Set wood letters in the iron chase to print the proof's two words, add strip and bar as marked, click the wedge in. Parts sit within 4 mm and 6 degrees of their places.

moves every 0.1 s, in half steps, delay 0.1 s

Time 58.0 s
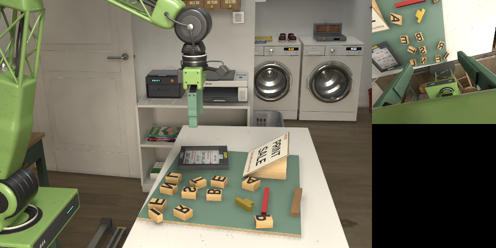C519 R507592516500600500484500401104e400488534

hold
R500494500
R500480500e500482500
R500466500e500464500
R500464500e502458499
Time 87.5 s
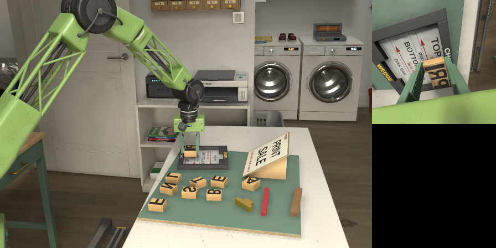C519 R501658608500600500400500506045e434520551

R499508502
hold
hold
R498500501
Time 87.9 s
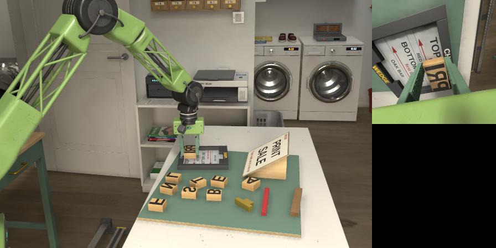C519 R501660608500600500400500506045e434521552

hold
R498500501501500502510
R498500501501500502505
hold
R500500500
R502498499
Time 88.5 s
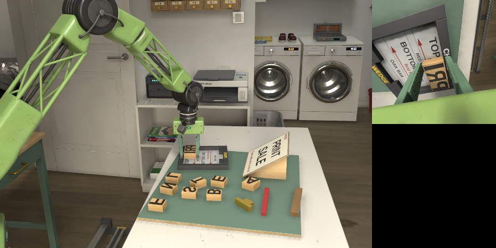C519 R501660609500600500400500506050e434521552

R500490500
R499480498
R495466485500502500500
R491460465500508500512
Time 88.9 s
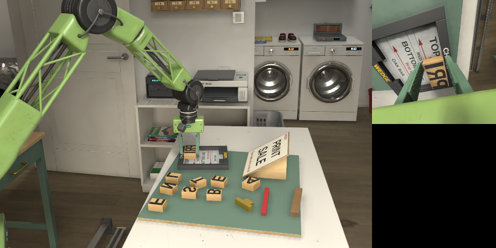C519 R501658608500600500400500506050e433520552

R482470432500514500500
R474486408500518500500
R472494394500520500500
R468498388498522501500
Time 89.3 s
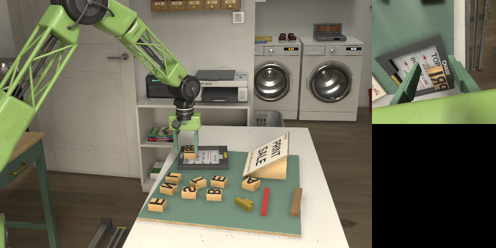C519 R497652595500600500401500515062e429511542

R468500386498524501500
R468500386500524500500
R470504386500522500500
R471508390499522502500
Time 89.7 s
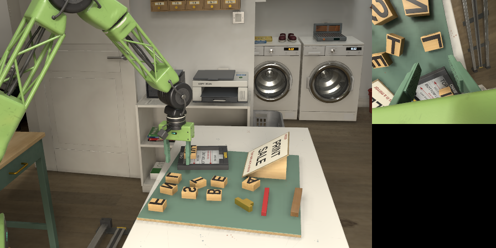C519 R490652570500600500405500533062e424503528

R473516404499520502500
R479520423498514501500
R488518453498508501500
R494512479500504500500
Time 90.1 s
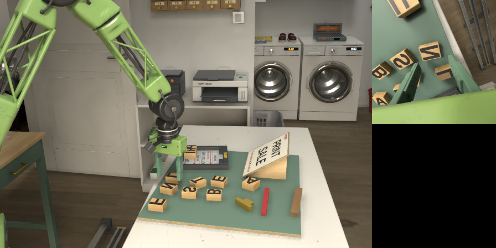C519 R484655549500600500411499546062e423499517

hold
hold
hold
R502500499
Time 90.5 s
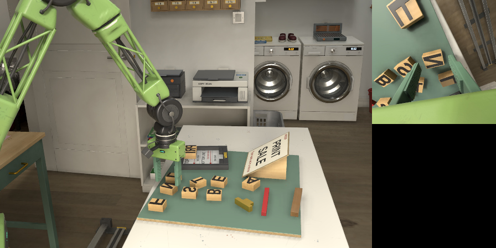C519 R483656546500600500412499547062e423499516

hold
R502500499
hold
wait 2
R500504500
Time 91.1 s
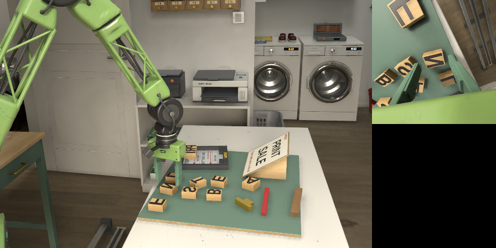C519 R484656546500600500412499547062e424499516

R500510500498500499500
R500518500
R498522501
R500520500
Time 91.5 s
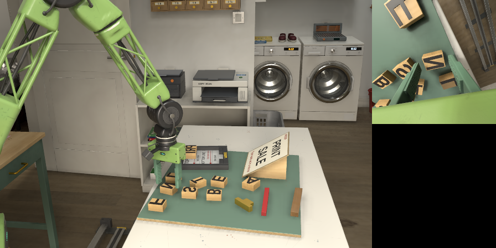C519 R484659546500600499412501547062e425500517

R500514500500500500478
hold
hold
hold
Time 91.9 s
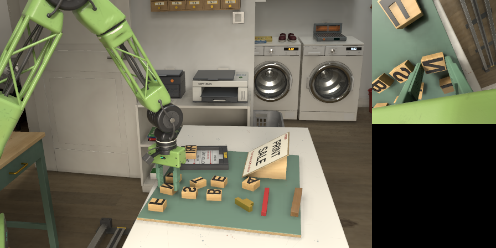C519 R484662546500600499412500547046e427501518

hold
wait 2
R500490500
R501478502
R501460504
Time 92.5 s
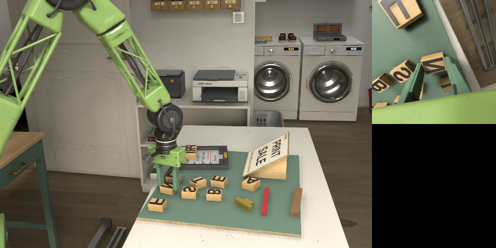C519 R484661546500600499412500547045e426501518

R503450511500498500500
R512456538500492500500
R520474567500486500500
R528490592501480502500
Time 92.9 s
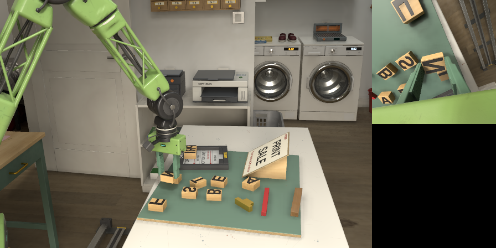C519 R485651550500600499411501545045e421498517

R532496605500476500500
R536500612500474500500
R537502614502474499500
R534504613502476499500
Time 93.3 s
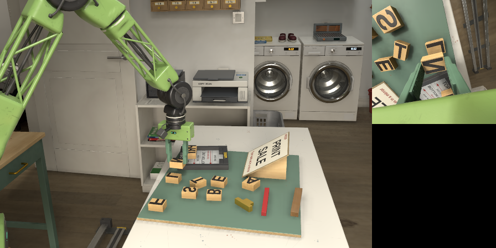C519 R492650572500600499404500529045e424503529

R533508609502476499500
R531512597500478500500
R524514578500484500500
R514512548502490499500
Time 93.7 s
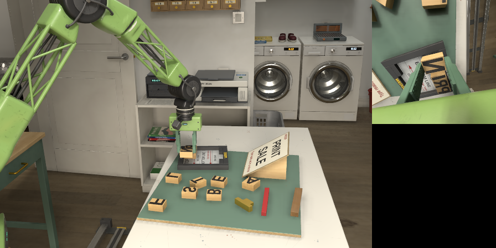C519 R499651595500600499401500511045e430513543

R506508519
R503502503
hold
hold
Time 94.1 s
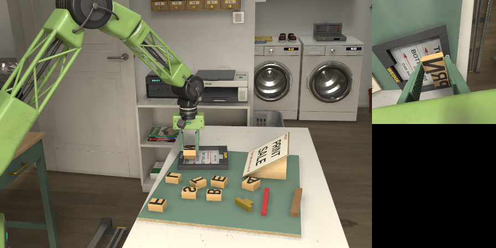C519 R501653602500600499400500506045e432516547

hold
hold
hold
R498500501
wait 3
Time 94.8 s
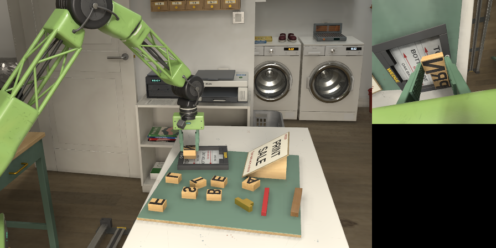C519 R501653602500600499400500507045e432516547

R499508498500498500500
R499514498
R502522499
R500524500
R499522502
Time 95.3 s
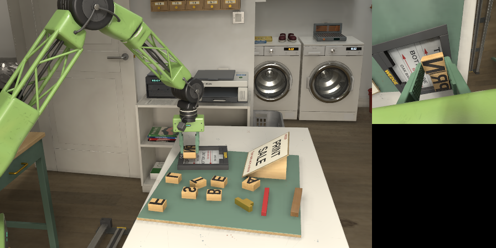C519 R501656602500600499400500506045e433517548

R497516503
R497512503
R499508502
R499502502
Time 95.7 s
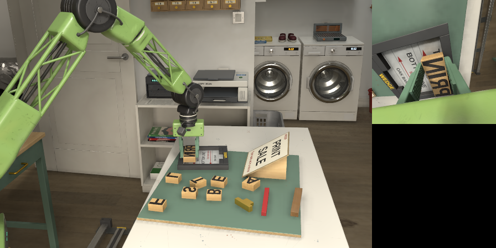C519 R501660602500600499400500506045e434519549

hold
hold
R499500502500500500510
R498500501500500500505
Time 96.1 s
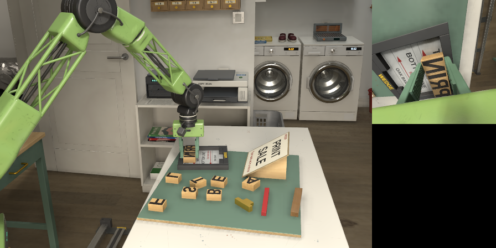C519 R501660603500600499400500506045e434519549

R498500501
hold
hold
R500490500
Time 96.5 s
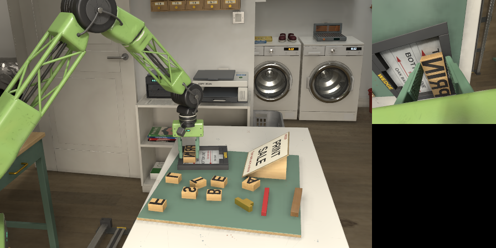C519 R500660603500600499400500506050e434519549

R501478498502498499500
R502466485502494499500
R504460465500486500512
R510470436500474500500
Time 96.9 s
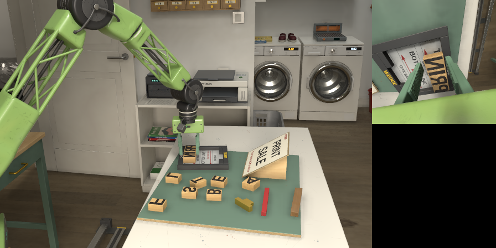C519 R501655600501600500400501502050e432516547

R513486411500464500500
R514496395500458500500
R516498393500454500500
R517504390498454501500
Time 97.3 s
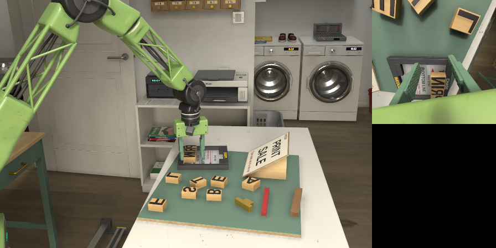C519 R504652581501600501403501474062e432511536

R516508393498456501500
R513516406499462502500
R510518424500470500500
R507516454500480500500
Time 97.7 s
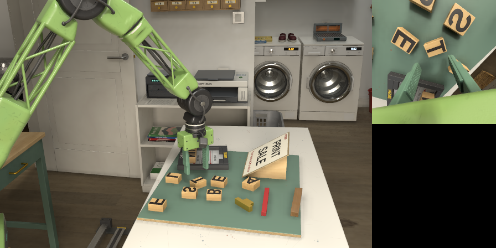C519 R507654559500600500416500446062e435508523

R502508479
R501506496498498501500
R500502500
hold
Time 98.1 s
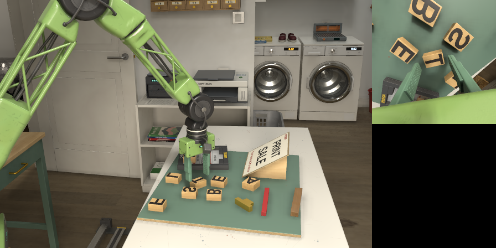C519 R507656554500600500420500440062e437508520

hold
R500504500
R499510498499500498500
R501518498
R500522500
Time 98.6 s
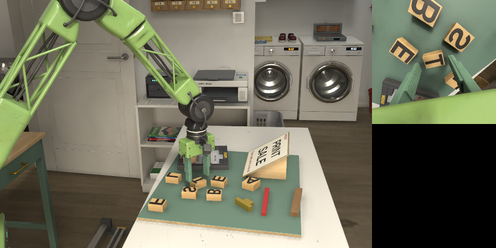C519 R507657554500600500420500441062e437508521

R501520502
R500514500500500500478
hold
hold
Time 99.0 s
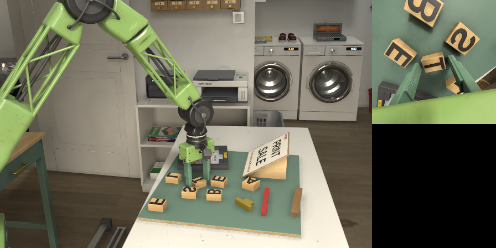C519 R507661554500600500420500441062e439510522

hold
hold
hold
R500498500
R500490500
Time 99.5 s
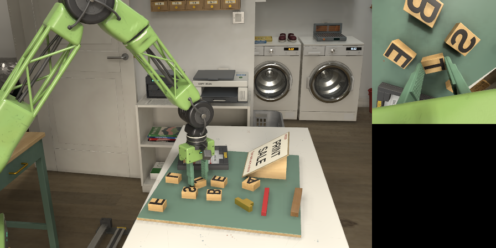C519 R507662554500600500420500441045e439510522

R501478502
R499460504500502500500
R497450511500506500500
R493456533500518500500
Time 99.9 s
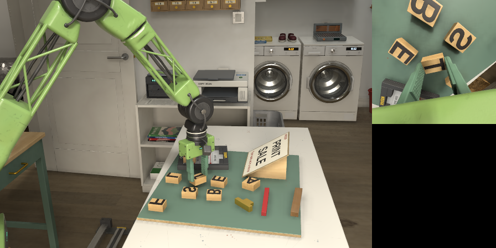C519 R507657554500600500419500441045e437508521

R489474560500530500500
R488490583500540500500
R483498597500548500500
R483504601500552500500
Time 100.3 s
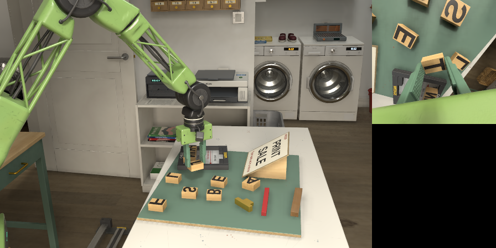C519 R505650566501600500409500459045e432507526

R482506599502550499500
R485510588502544499500
R486514571501536502500
R492512544501522502500
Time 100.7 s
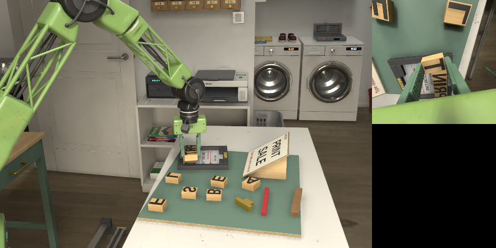C519 R501651588501600499400501495045e431511538

R497508518502510499500
R499504504
hold
hold
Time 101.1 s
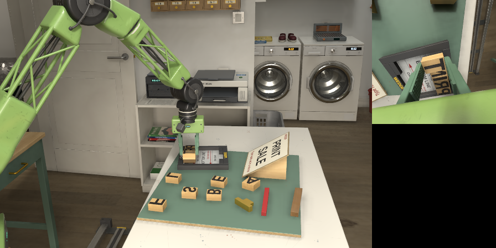C519 R500653594500600500400500506045e431513542

hold
R502500499
R502504499
R502510499
R500512500498500501500
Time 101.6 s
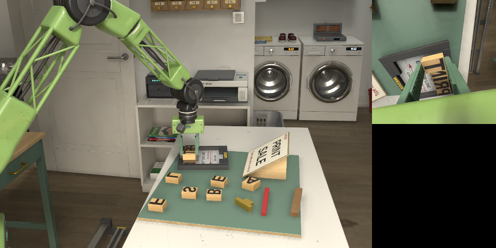C519 R501654594500600500400500506045e431513542

R500512500
R501510502
R501506502
R501506504
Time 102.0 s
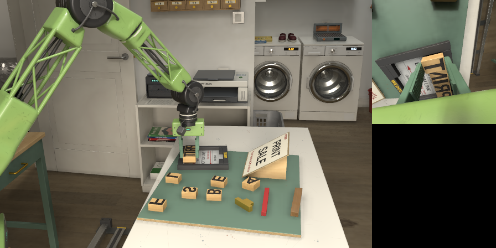C519 R501656594500600499400500506045e433515543

R501508502
R500510500
R498510499
R498512499
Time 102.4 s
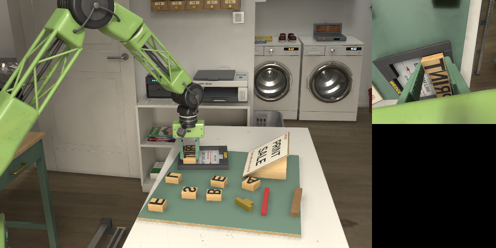C519 R501658594500600499400500506045e433516544

R498510501
R498508501
R498506501
hold
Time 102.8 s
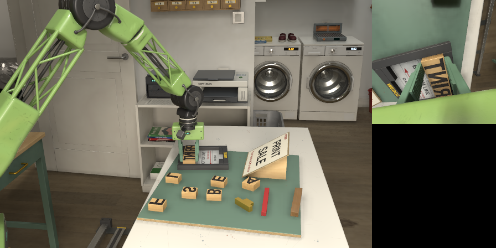C519 R500660594500600499400500506045e434516545

hold
R500500500500500500510
R500500500500500500505
hold
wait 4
